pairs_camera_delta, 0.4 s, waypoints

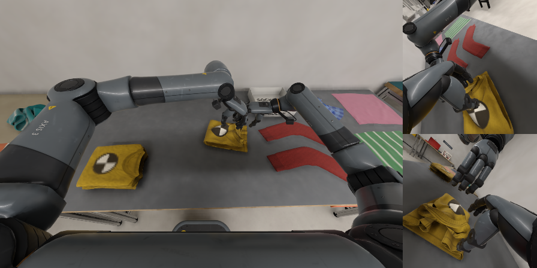R 207 -63 661, -41 51 76, -90 -37 -25, 80, tips 17 -2 124, 28 94 125, 6 95 124, -17 95 121. L 126 -41 565, -13 60 79, -99 -9 -9, 42, tips 17 -17 124, 26 -76 124, 6 -76 125, -15 -76 121. Base. Head 0 52. Camera 1357, 0 -62 -79

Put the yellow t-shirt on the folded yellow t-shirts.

R: position x=-10 y=+3 z=-3 rotation rx=-1.7 ry=+9.5 rz=-7.7 grip=-1 thumb thumb_x=+0 thumb_y=+1 thumb_z=+0 index index_x=+0 index_y=+0 index_z=+0 ring ring_x=+0 ring_y=+0 ring_z=+0 | L: position x=-75 y=-30 z=+18 rotation rx=-1.6 ry=+21.5 rz=-10.0 grip=+1 thumb thumb_x=+0 thumb_y=+1 thumb_z=+0 index index_x=+0 index_y=+0 index_z=+0 middle middle_x=+0 middle_y=-1 middle_z=+0 ring ring_x=+0 ring_y=+0 ring_z=+0 | base forward=+0 left=+0 turn_left=+0.0 | head pan=+0.1 tilt=+0.0
